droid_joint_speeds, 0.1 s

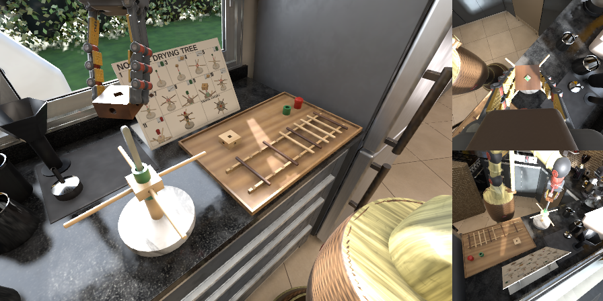R joints -24 14 17 74 27 87 -117, 498 347 363, -36 33 -87, 69 73 -1, 57. Torso joints 258. Camera 115 404 536, 61 -43 -67, -58 -81 -1

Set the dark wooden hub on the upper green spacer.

[-0.04, -0.01, 0.06, 0.07, 0.01, -0.12, -0.02, 0.65, 0.000]
